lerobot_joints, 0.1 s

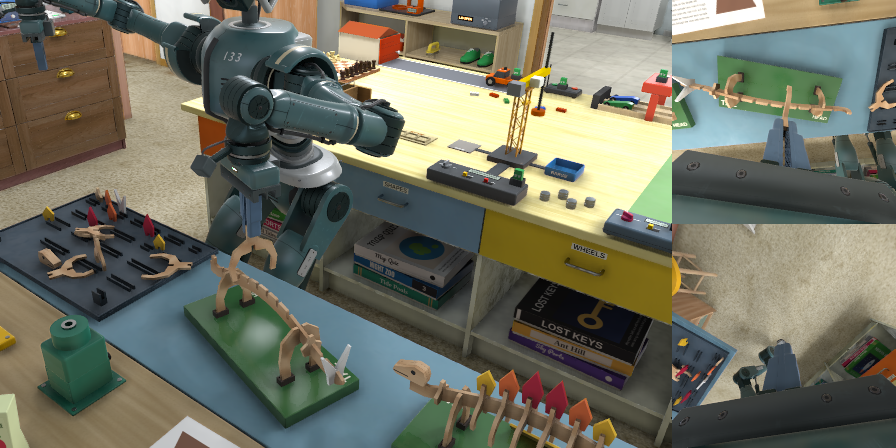R joints 137 82 -113 97 -80 113 44, 365 -480 280, -1 1 -100, -48 -88 0, 0. L joints 98 79 -76 81 -91 112 -5, 409 535 247, 0 -1 -100, -13 -99 1, 5. Torso joints 314. Base. Camera 903 1273 745, -59 -64 -49, -75 66 3
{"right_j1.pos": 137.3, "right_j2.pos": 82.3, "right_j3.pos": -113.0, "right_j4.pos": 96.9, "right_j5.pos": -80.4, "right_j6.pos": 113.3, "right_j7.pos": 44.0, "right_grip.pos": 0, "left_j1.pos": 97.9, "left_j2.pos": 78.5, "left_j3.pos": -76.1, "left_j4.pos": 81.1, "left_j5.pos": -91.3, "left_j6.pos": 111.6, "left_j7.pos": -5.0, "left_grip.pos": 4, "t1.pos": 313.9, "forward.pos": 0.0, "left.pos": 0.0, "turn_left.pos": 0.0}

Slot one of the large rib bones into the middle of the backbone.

{"right_j1.pos": 137.3, "right_j2.pos": 82.3, "right_j3.pos": -113.0, "right_j4.pos": 96.8, "right_j5.pos": -80.5, "right_j6.pos": 113.3, "right_j7.pos": 43.9, "right_grip.pos": 1, "left_j1.pos": 94.4, "left_j2.pos": 81.3, "left_j3.pos": -77.2, "left_j4.pos": 79.5, "left_j5.pos": -92.1, "left_j6.pos": 107.0, "left_j7.pos": -6.6, "left_grip.pos": 0, "t1.pos": 313.8, "forward.pos": 0.1, "left.pos": 0.2, "turn_left.pos": 0.0}
